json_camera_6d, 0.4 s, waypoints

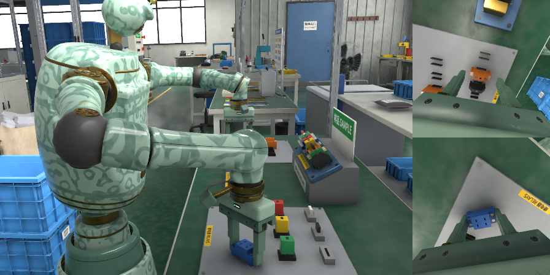R 81 230 723, 3 97 26, -63 -18 76, 57. L 125 8 1356, 3 96 26, -100 1 8, 70. Base. Camera 427, -3 -97 -26
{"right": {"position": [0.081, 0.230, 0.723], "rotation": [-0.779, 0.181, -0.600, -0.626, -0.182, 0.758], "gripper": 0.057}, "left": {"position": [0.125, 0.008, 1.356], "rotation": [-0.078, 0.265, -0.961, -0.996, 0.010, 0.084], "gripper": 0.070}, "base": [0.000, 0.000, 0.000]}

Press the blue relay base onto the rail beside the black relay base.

{"right": {"position": [0.084, 0.191, 0.772], "rotation": [-0.697, 0.204, -0.687, -0.716, -0.156, 0.680], "gripper": 0.047}, "left": {"position": [0.125, 0.007, 1.357], "rotation": [-0.077, 0.260, -0.963, -0.997, 0.009, 0.082], "gripper": 0.070}, "base": [0.000, 0.001, 0.000]}
